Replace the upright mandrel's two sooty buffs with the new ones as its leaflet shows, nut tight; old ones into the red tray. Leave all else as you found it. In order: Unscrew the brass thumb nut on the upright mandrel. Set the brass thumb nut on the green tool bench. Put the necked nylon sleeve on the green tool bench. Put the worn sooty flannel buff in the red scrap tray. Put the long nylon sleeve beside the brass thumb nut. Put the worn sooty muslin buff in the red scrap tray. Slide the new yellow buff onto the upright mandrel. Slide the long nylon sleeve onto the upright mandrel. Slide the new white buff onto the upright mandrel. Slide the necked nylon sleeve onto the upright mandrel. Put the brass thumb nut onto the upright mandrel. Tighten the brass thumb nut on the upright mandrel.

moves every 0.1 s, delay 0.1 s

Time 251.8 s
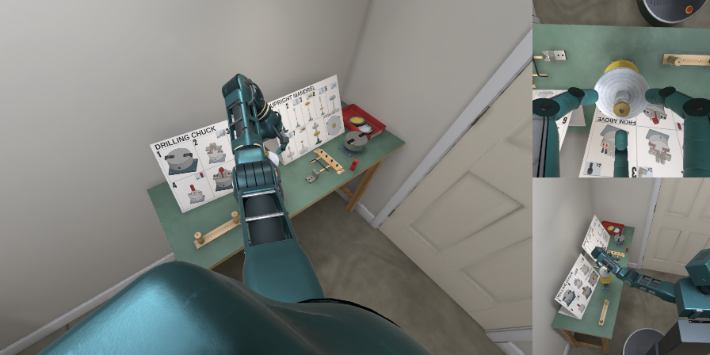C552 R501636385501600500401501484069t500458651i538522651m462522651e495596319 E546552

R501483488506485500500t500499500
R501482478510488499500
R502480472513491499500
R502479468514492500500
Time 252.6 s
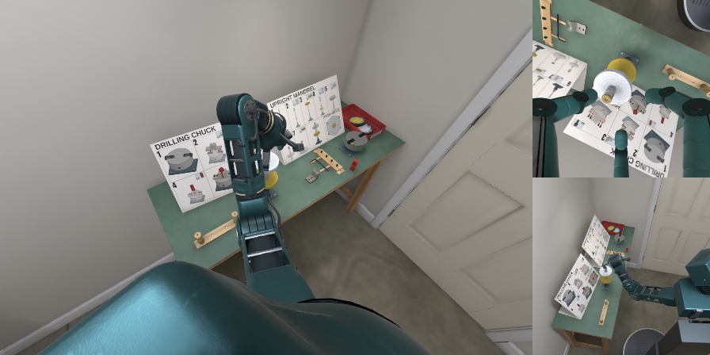C552 R502620367499595531411514457070t500457651i538522651m462522651e495621302 E546552

hold
R500500500
hold
hold
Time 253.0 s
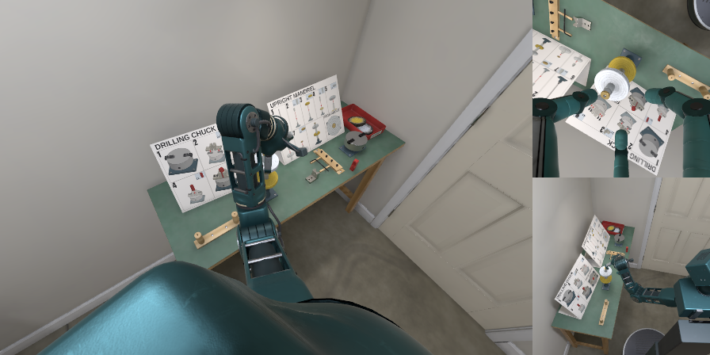C552 R502619365498594535412515455070t500457651i538522651m462522651e496622301 E546552

hold
hold
hold
hold
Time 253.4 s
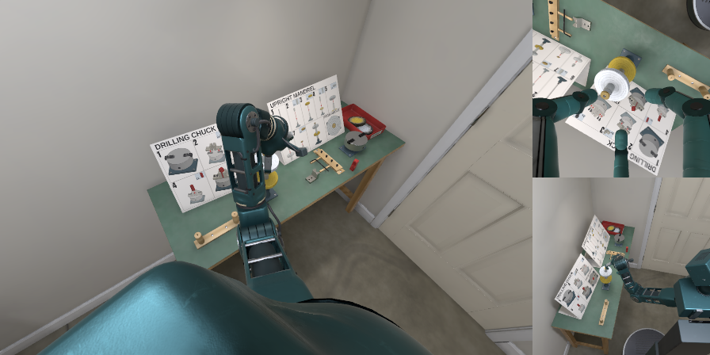C552 R502619365498594534412515455070t500457651i538522651m462522651e496622301 E546552

hold
hold
hold
hold
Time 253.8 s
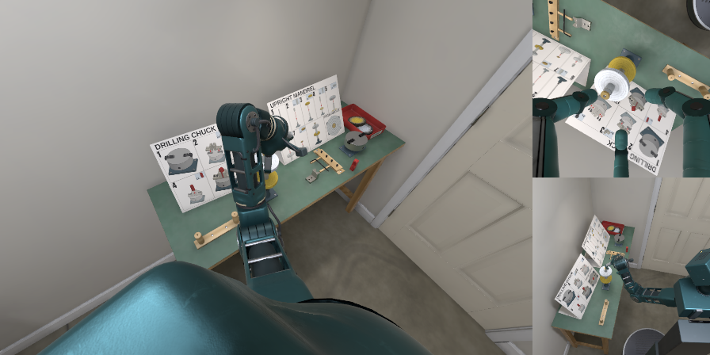C552 R502619365498594534412515455070t500457651i538522651m462522651e496622301 E546552

done
